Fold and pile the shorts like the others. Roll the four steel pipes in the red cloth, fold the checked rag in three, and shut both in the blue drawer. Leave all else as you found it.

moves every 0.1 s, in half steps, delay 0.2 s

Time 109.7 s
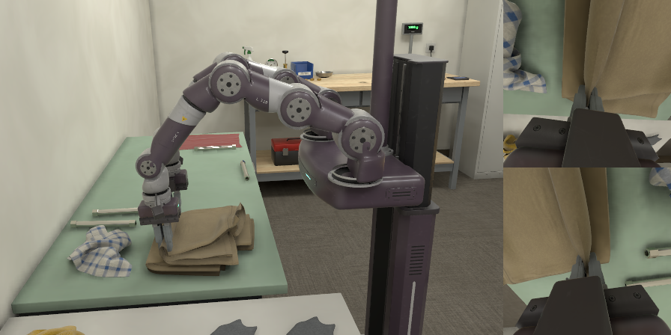C518 R442637558505600500400505495011e486531575 L444636506506600501600494504010e490531505

R486496498 L486498498
R484498499501500502530 L484498499498500501517
R486498498 L484498499
R486498498500500500515 L487498500500500500515
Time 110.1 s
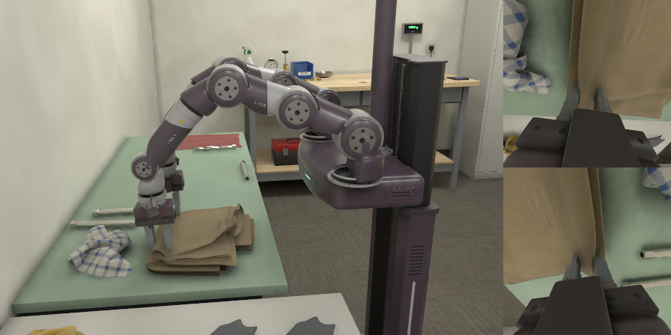C518 R439637558506600500400506495031e485534575 L441636505505600501600495504031e489533505

R488498499 L488498499
R493498499 L493498499
R497494499 L496494500
R498490501499500503500 L498490501501500502500
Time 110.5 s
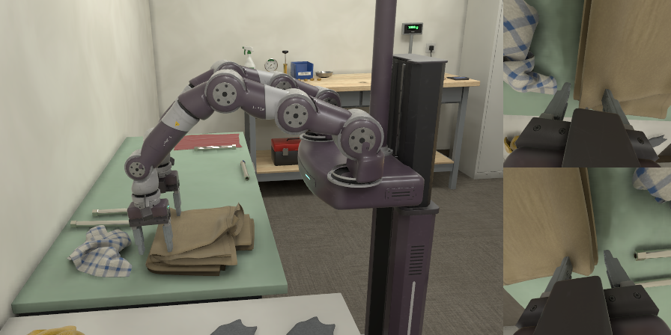C518 R436637558506600501400506495062e484537575 L437636505506600501600494504062e488536505

R498484501 L500482500499500503500
R501478502499500503500 L500476500499500503500
R501470502499500503500 L500472500499500503500
R500468500500500504500 L500470500500500504500
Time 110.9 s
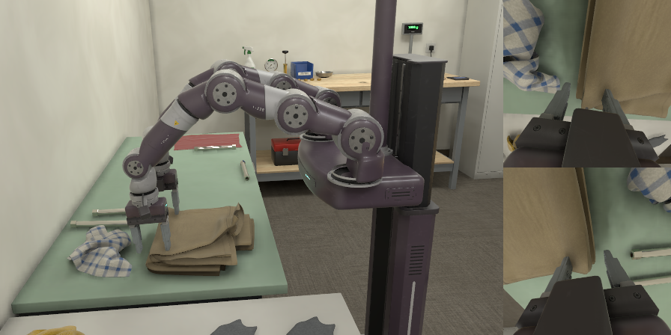C518 R435636558505600500400505495062e484536575 L436634505505600501600495504062e488535505

R500468500 L500468500
R500468500499500503500 L500468500499500503500
R500468500500500504500 L500468500499500503500
R501472502500502504500 L503470501500500504500
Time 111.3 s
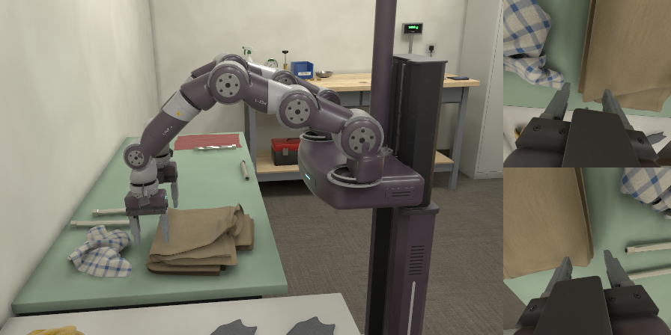C518 R434629558502600500400503495062e486531576 L436628505502600501600498504062e490530505

R503474510499502503500 L507472496500498504500
R505474518499504503500 L511474490500496504500
R508474532500508504500 L518474482500494504500
R508474545500510504500 L526470473500490504500
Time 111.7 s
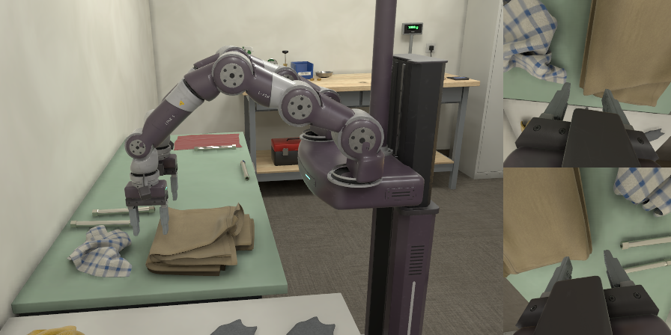C518 R434624559500600500400500496062e488526577 L436622504499600500600501504062e493525505

R509476556498512505500 L533470469500488504500
R510476562498514505500 L536472465500488504500
R512476566500514504500 L537474463499488503500
R511478564499514503500 L537476463499486503500
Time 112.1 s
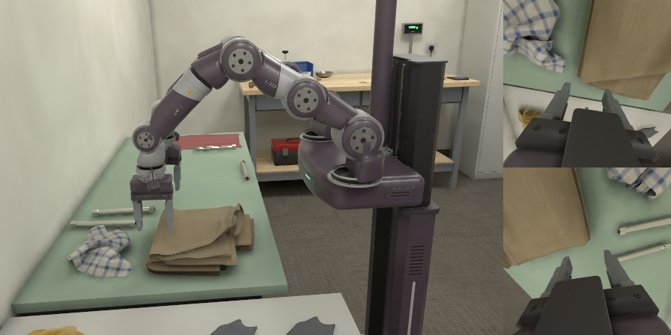C518 R436618567496600499400496503062e491519582 L441617499496600500599504511062e498517502

R511482560499514503500 L533478465499488503500
R509484552499512503500 L529482469499490503500
R508488537501508502500 L523486479501492502500
R506492524501506502500 L516490487501494502500
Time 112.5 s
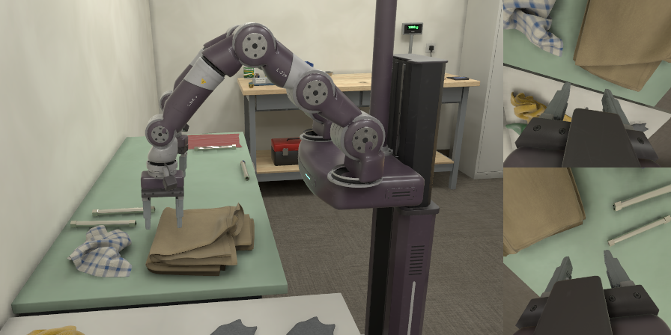C518 R438614581493600499401493514062e495512590 L448612491493600500598507521062e504510498

R502496512 L508494494
hold
R503498501
hold
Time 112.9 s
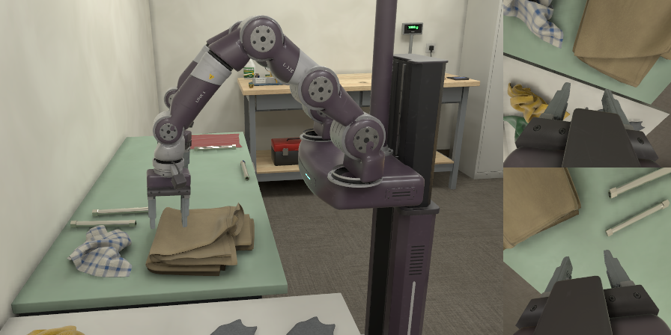C518 R439612587491600499402492519062e496510593 L451610487491600500596509525062e507507496

L503498501500500500503
L505500504500496500500
L506500508500492500503
L509500518499488498500
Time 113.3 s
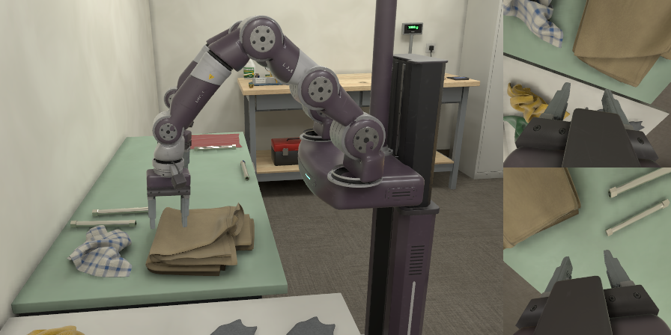C518 R439612587492600499402492519062e496510593 L451610487491600500597509525065e507507496

L512502528501482497500
L515504537502474499500
L518504543502468499505
L520506546501466497500
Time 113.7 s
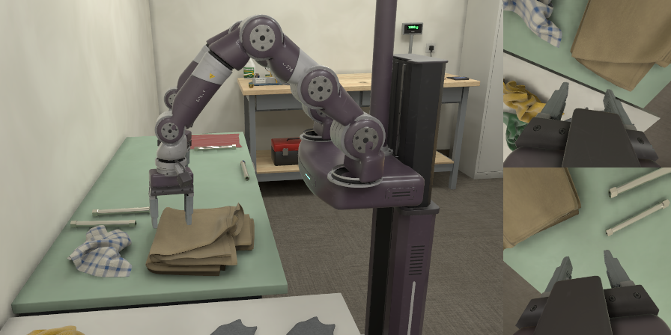C518 R439612587492600499402492519062e496510593 L453611491492600499594507534068e508506498

L520508546501464497500
L521508545502464499500
L521506545502464499504
L520506546502464499500
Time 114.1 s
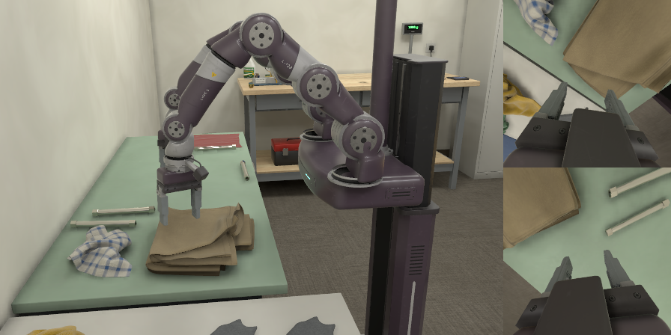C518 R439612587492600499402492519062e496510593 L456612500494600498582506556073e508505503

L520508546501464497500
L521508545501464497500
L521508545504464498504
L521508545504464498500
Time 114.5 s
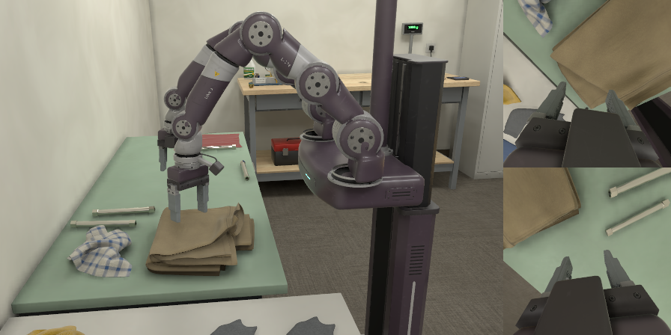C518 R439612587492600499402492519062e496510593 L461614510495600497564505576077e509505509

L521508545502464499500
L524510546502462499500
L525510548501462497505
L525512548501464497500
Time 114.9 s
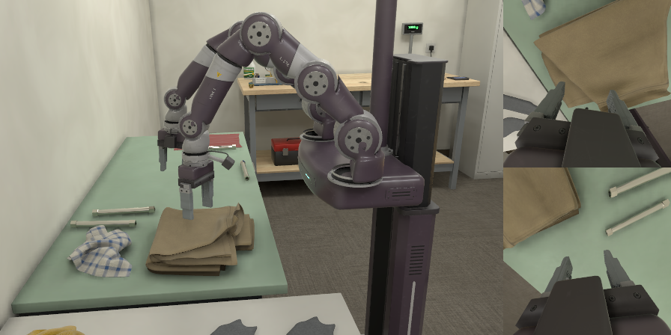C518 R439612587492600499402492519062e496510593 L465616520497600498541503591081e509505515

L525514548504464498503
L526514545504466498500
L527514542502470499503
L527516538502476499500
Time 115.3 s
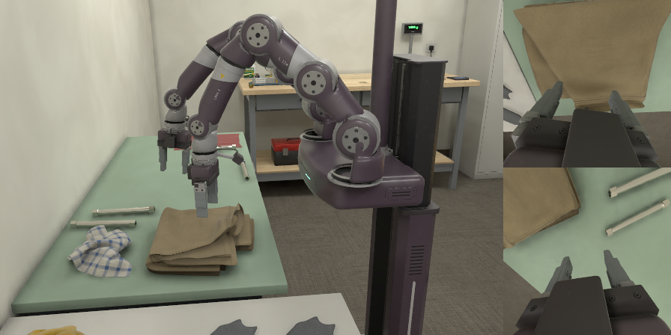C518 R439612587492600499402492519062e496510593 L470619531499600498514502599089e510506521

L523516531502480499500
L522516520502488499500
L520516512500494500500
L517518507
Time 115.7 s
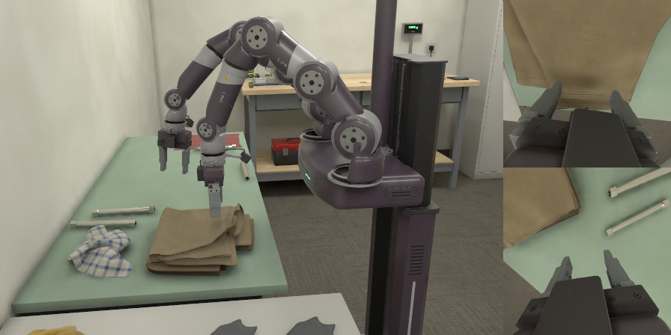C518 R439612587492600499402492519062e496510593 L475623539500600499495501600092e510508526

L516522505
L515524503
L513524502
L514522502
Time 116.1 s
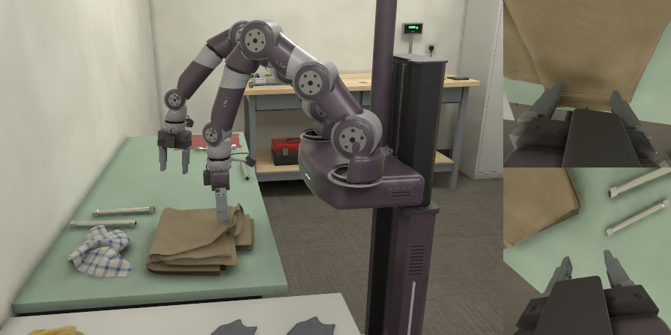C518 R439612587492600499402492519062e496510593 L479628541501600499492501600092e509510529

L514520502
L516516501
L521512501
L521512501
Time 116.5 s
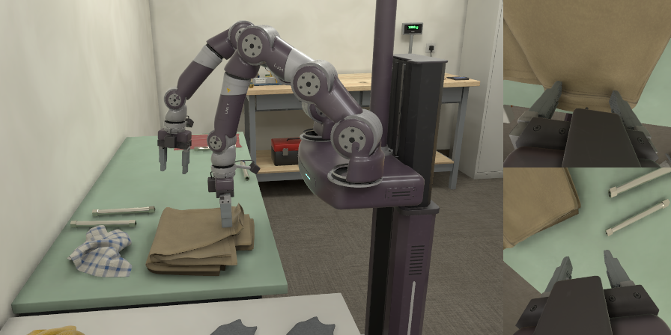C518 R439612587492600499402492519062e496510593 L481633542501600499492501600092e508513530

L519510501
L519510501
L520510499
L518510500
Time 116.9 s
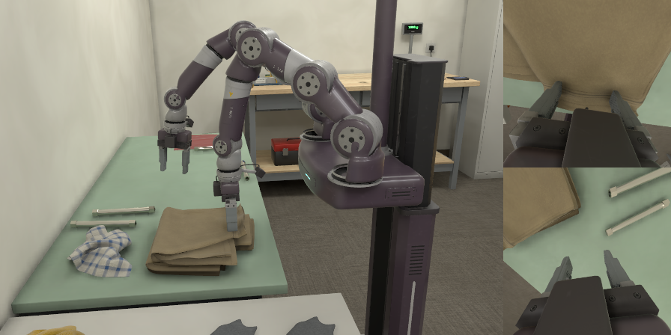C518 R439612587492600499402492519062e496510593 L485636542500600499492501600092e507514532

L516508501
L516510501
L516512501
L516514501
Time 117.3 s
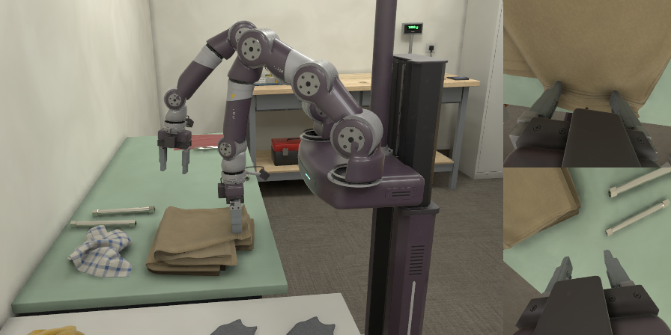C518 R439612587492600499402492519062e496510593 L488637542500600499492501600092e508514533

L518516500
L518518500
L518518500
L518520500
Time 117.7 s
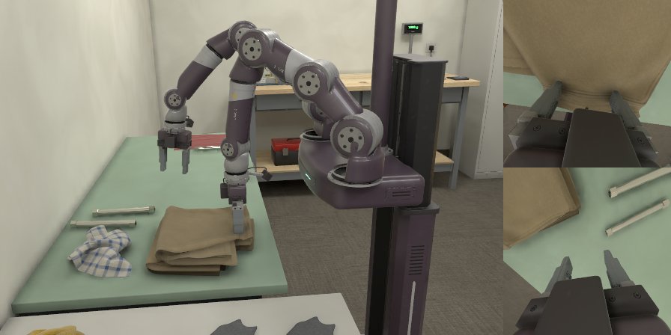C518 R439612587492600499402492518062e496510593 L489638542499600499492501600092e508514534

hold
hold
L515520499
hold
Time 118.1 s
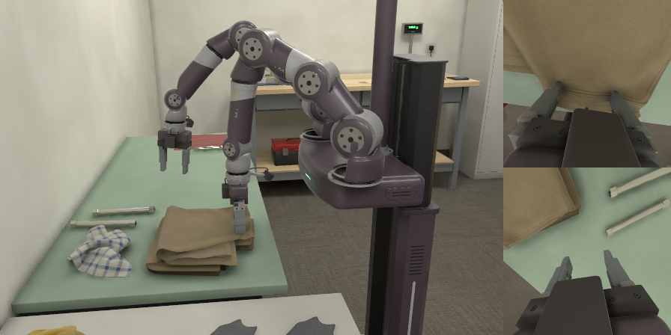C518 R439612587492600499402492519062e496510593 L490638542498600499492501600092e508514534

hold
hold
L515520499
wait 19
L513514500
L513508500
L509496500
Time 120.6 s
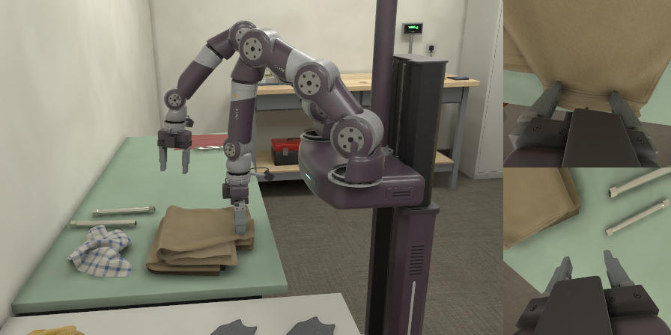C518 R439612587492600499402492519062e496510593 L490638542498600499492501600093e509514534

L504482500
L500470500
L497460499
L493458499502500499500
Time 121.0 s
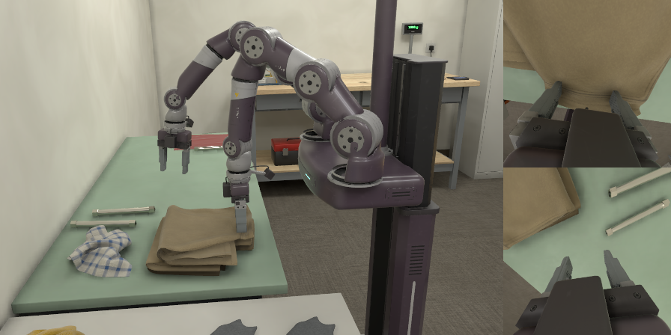C518 R439612587492600499402492519062e496510593 L491636542500600499492501600092e510513533

L493460499
L493462499
L490468498
L485472492
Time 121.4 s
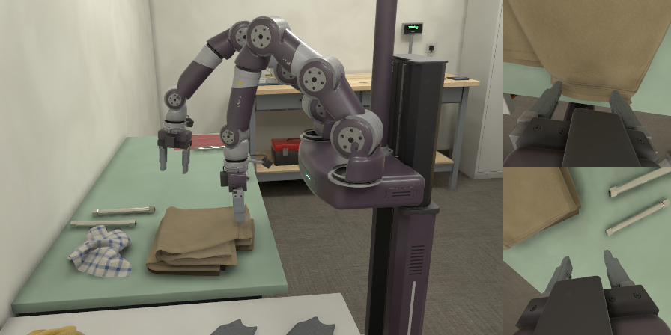C518 R439612587492600499402492519062e496510593 L490627542500600500492500600092e514507530

L476474485499500503500
L466476475499500507500
L459478465500500509500
L451478458498500510500
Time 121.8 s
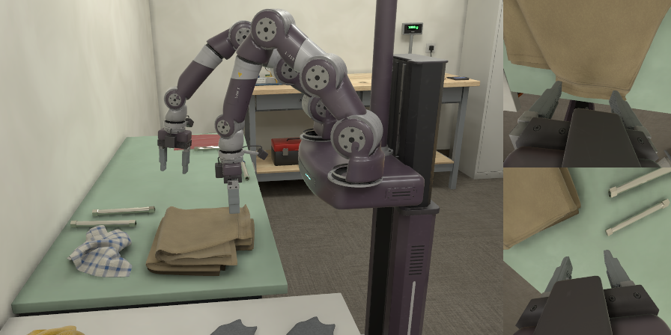C518 R439612587492600499402492519062e496510593 L486621541500600500492500600092e516503527

L444478453499500512500
L443480451499500512500
L445480452498500513500
L452484455497500511500
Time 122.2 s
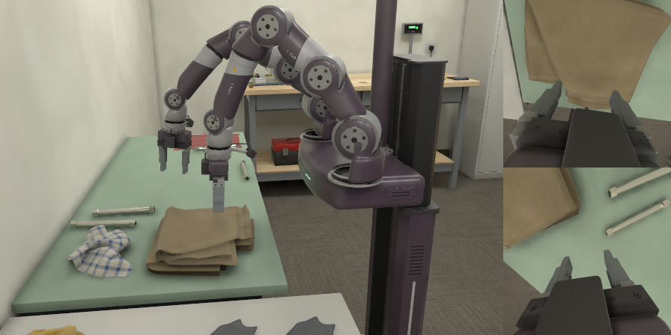C518 R439612587492600499402492519062e496510593 L475616532493600500492500600092e516502521

L457486461498500510500
L469490471499500507500
L481494481498500505500
L491496491
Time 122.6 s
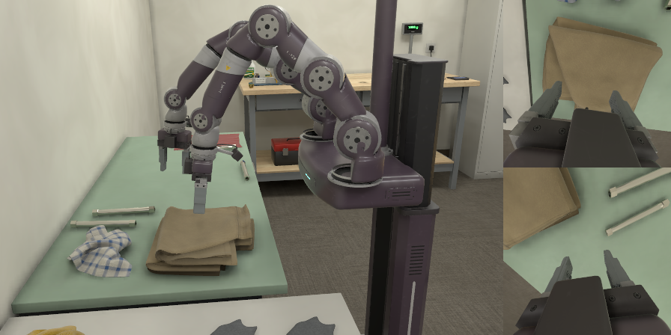C518 R439612587492600499402492519062e496510593 L464613523486599499492500600092e514502515

L499498498
hold
hold
hold
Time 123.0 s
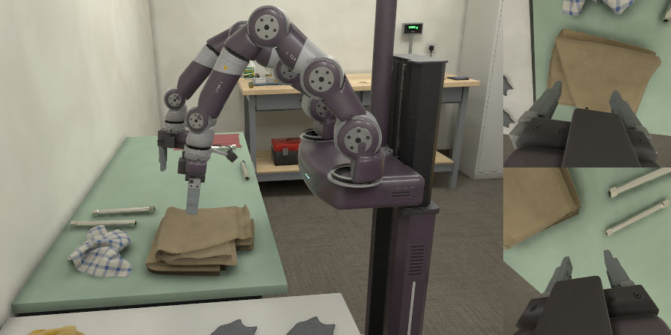C518 R439612587492600499402492519062e496510593 L461612520483599498492500600092e514502514

B505495500
B514488500
B524479500
B532471500
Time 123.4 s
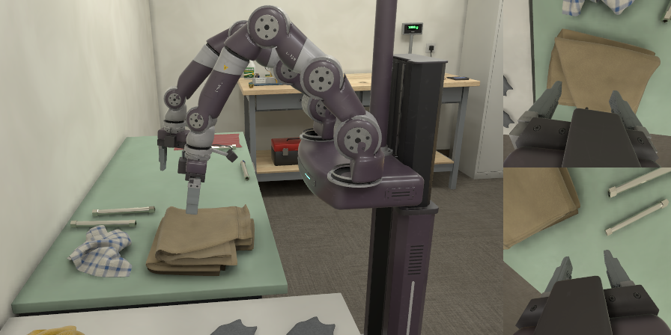C518 R438612587491600500402491518062e496510594 L460612521483599499492500600092e513502515

B539465500
B544461499
B547458499
B547458500
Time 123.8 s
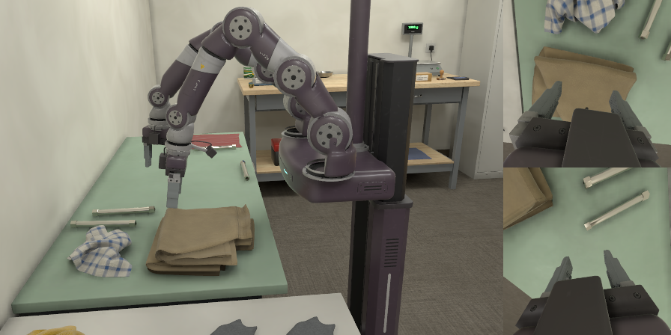C518 R422612600492600499402492519062e482510604 L444612533483599498492500600092e499502525

B546460500
B543462500
B536467500
B528475500
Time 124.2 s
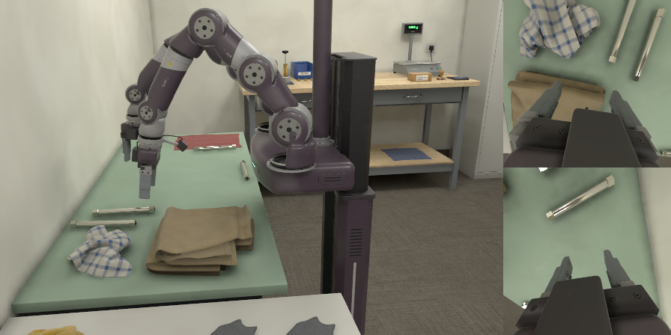C518 R400612616492600499402492519062e460510620 L422612550483599498493501600092e477502541

B519483499
B510492499
hold
hold
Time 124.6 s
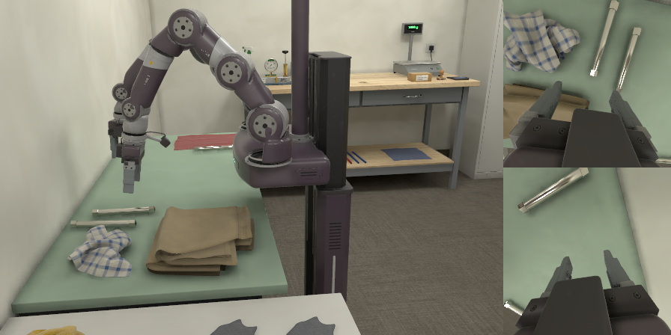C518 R388613625492600499402492519062e447510631 L410612559484599498493501600092e464501552

hold
hold
hold
hold
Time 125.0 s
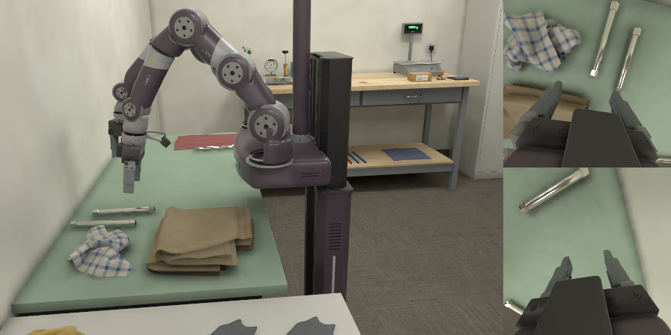C518 R389612625492600499402492519062e446510631 L411612558483599498493500600092e463502552

hold
hold
hold
R501500497500502500500
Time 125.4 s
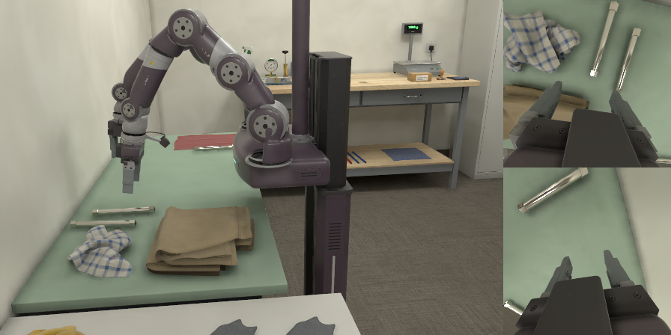C518 R388612625492600499402492519062e446510631 L410612559483599498493500600092e463502552

R502500495500506500497 L499500498500500500495
R503500489500512500500 L497500495
R506502486499518498500 L497500490501502497497
R506506481499522498500 L496502488
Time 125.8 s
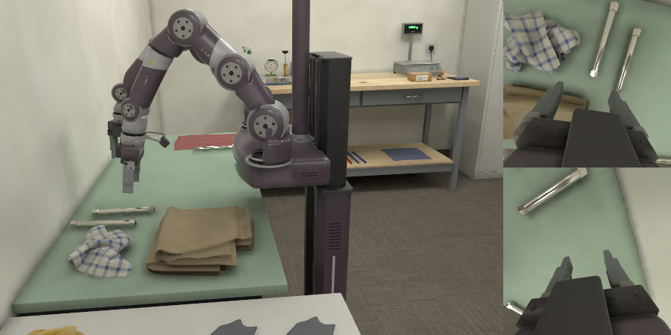C518 R388613624492600499403492522059e446510631 L410612558484599498493500600087e463502552

R506508477499526498500 L494504488501502497497
R504508473497532499500 L493504486500502496500
R506508472497534499500 L493502486500502496497
R508508471499534498500 L493502486
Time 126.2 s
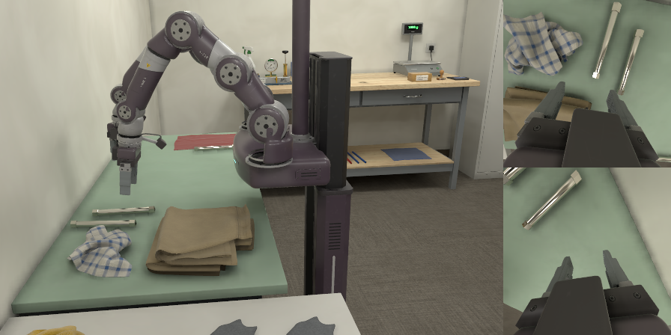C518 R389614620493600500408493539059e445511628 L408613556486599499494500600081e461503551

R508508471498534496497 L493504486501500497497
R508510471496534497500 L493504486500502496500
R506510472497534499500 L493504486
R506510472499536498500 L492504484501502497500
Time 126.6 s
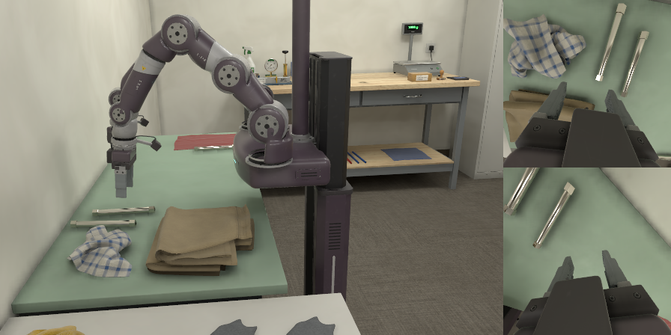C518 R390616614495600501421495562056e444513625 L406614553489599499495500600075e458505549

R508510471498534496500 L492504484500502496495
R505510470496534497500 L491502487500502496500
R505512470497534499497 L493504486500502496497
R508512471499536498500 L492504484
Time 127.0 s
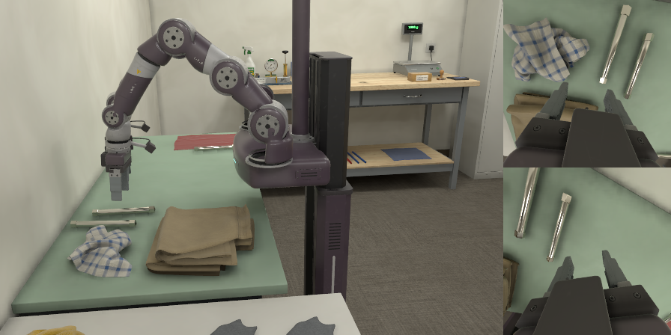C518 R391619607497600501440497580056e443515621 L404615550492600500497500600070e456507547

R507512469499534498500 L492504484501502497497
R507514469497534499500 L490504485500502496500
R507516469497534499500 L491504482500502496496
R507516469496532497500 L490504485500502496500
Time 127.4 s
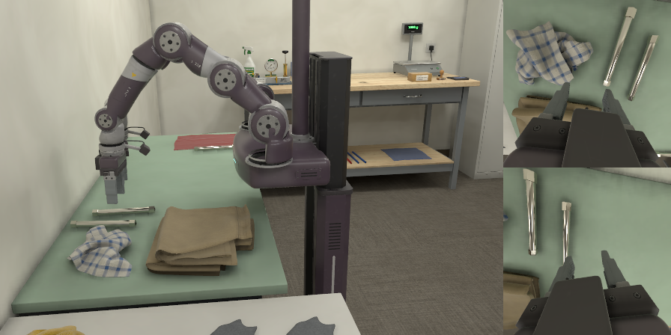C518 R391622601498600501463498593053e442518617 L402617546495600500498500600064e454510545

R506518472498528496497 L491502487500502496497
R506516477499522498497 L494502488
R505516479498516501500 L494502488499502498496
R503516485498510501500 L497502490
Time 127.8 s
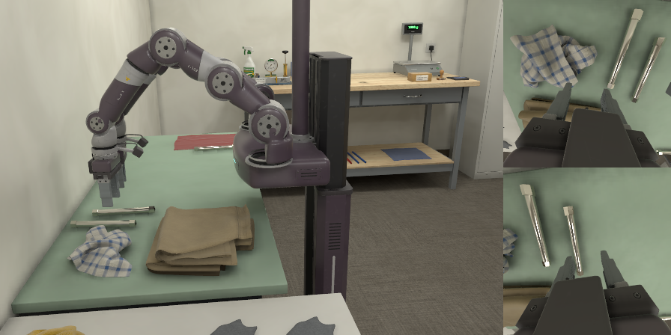C518 R392626595500600501485499599050e441522613 L399618543498600500500500600057e451513543

R503518489500506500500 L496502493499502498497
R504522491
R503526492 L499500498
R502526495498500501500
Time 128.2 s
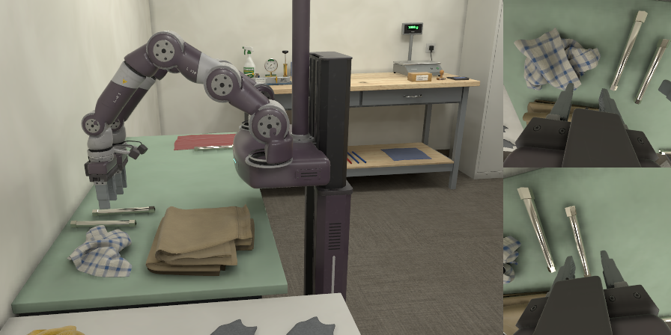C518 R393630591500600500492500600050e440525611 L398618541500600500501500600050e449515542

R503526496
R504522498
R502514499
R502506499
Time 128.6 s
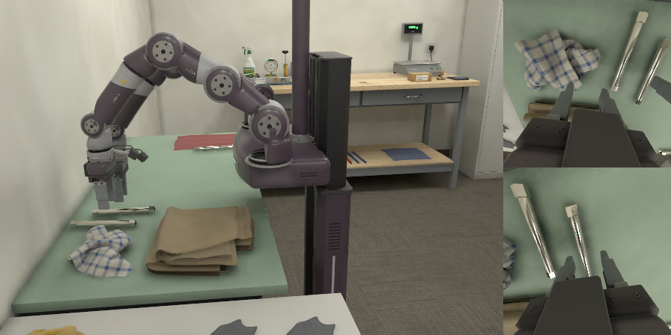C518 R393636590500600500492500600050e439529609 L398619541500600500501500600050e449515542

hold
hold
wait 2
R502500499
R504506498
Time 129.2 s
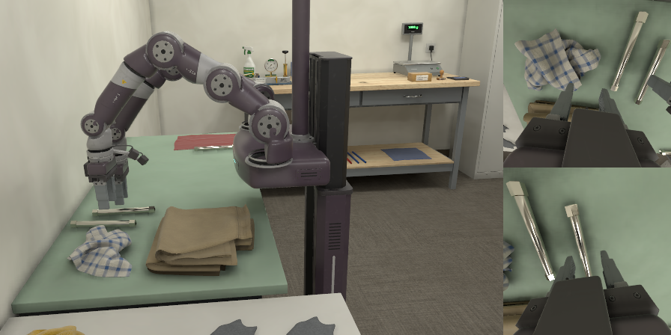C518 R393638590500600500492500600050e438531609 L398619541500600500501500600050e449515542

R506512495
R508514494
R508516494
R507518496
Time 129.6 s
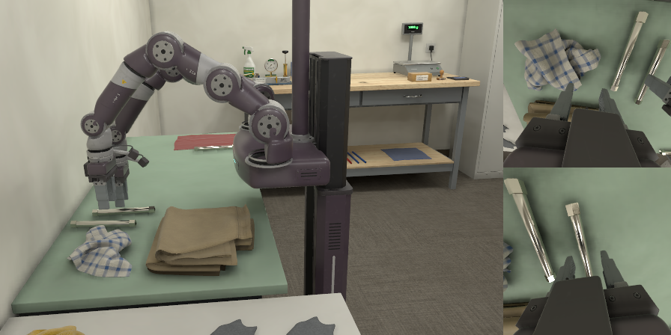C518 R393640589500600500492500600050e438532608 L398619541500600500501500600050e449515542

R504516498
R502514499
R503516501
R503516501
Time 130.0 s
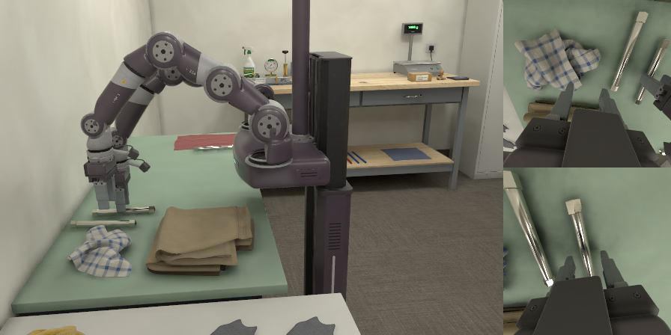C518 R394644588500600500492500600050e437535607 L398619541500600500501500600050e449515542

R503510501500500500500
R501506502
hold
hold
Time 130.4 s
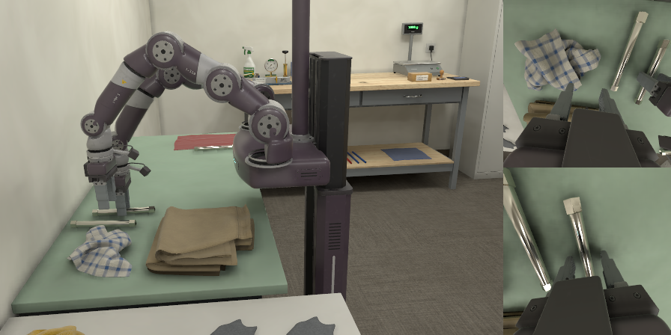C518 R394647588500600500492500600050e437537607 L398619541500600500501500600050e449515542

R503498501500500500488
hold
hold
hold
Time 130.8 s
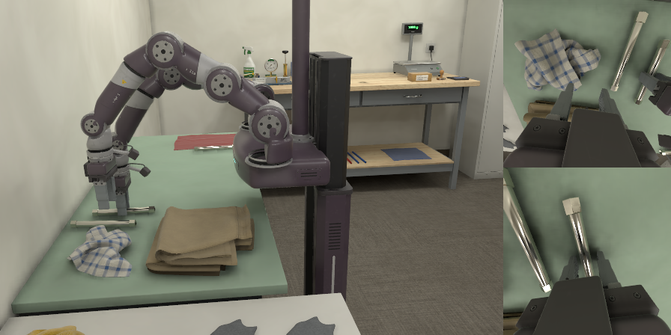C518 R394647588500600500492500600038e436538607 L398619541500600500501500600050e449515542

R503498501500500500487
hold
R501498502500500500488
hold
hold
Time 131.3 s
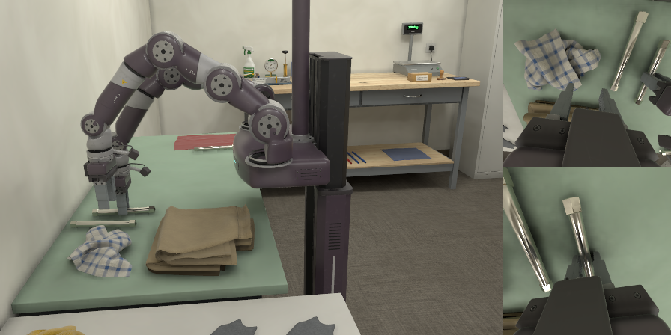C518 R394647588500600500492500600025e436538607 L398619541500600500501500600050e449515542

hold
R503498501500500500491
R503498501500500500491
R503498501500500500491
